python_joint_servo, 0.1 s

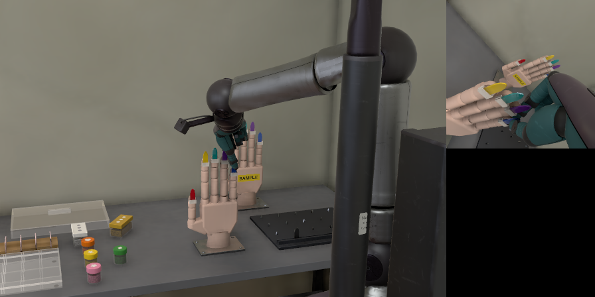R joints -37 2 -11 106 -52 55 58, 498 74 215, 8 -35 -93, 97 -21 16, 0, tips 15 37 125, 17 52 126, 7 45 62, -10 42 56, -22 41 51. Torso joints 538. Camera -708 657 616, 88 -40 -27, -42 -91 1
arm.servo_j([-0.652, 0.034, -0.189, 1.849, -0.909, 0.957, 1.021])
arm.gripper.move(0.000)
arm.move_thumb(0.015, 0.037, 0.125)
arm.move_index(0.017, 0.052, 0.126)
arm.move_middle(0.007, 0.045, 0.062)
arm.move_ring(-0.010, 0.042, 0.056)
arm.move_little(-0.022, 0.041, 0.051)
torso.move(0.538)

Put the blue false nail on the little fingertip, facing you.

arm.gripper.move(0.013)
arm.move_thumb(0.015, 0.023, 0.124)
arm.move_index(0.016, 0.070, 0.125)
arm.move_middle(0.007, 0.044, 0.067)
arm.move_ring(-0.010, 0.040, 0.059)
arm.move_little(-0.021, 0.039, 0.053)
